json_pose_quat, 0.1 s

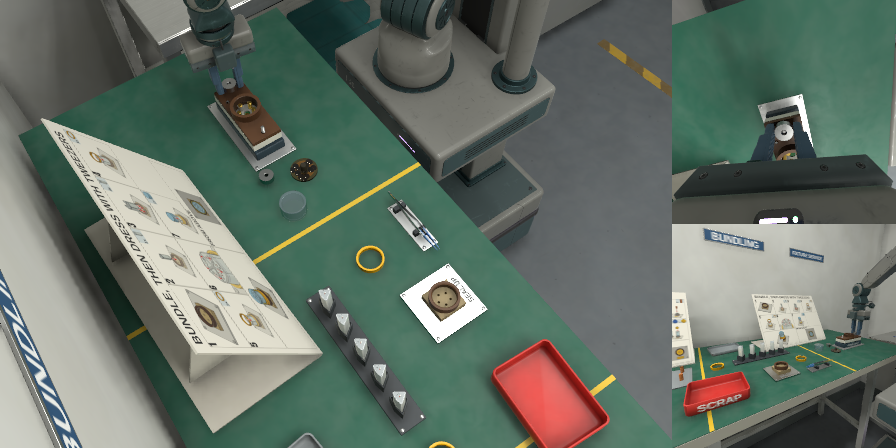R 432 -57 69, 0 -1 -100, -99 17 0, 26. Camera 697 757 980, -25 -44 -86, -83 56 -5
{"arm": {"position": [0.432, -0.057, 0.069], "rotation": [0.003, 0.645, -0.764, 0.001], "gripper": 0.026}}

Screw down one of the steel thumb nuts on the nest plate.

{"arm": {"rotation": [0.004, 0.648, -0.761, 0.001], "gripper": 0.040}}
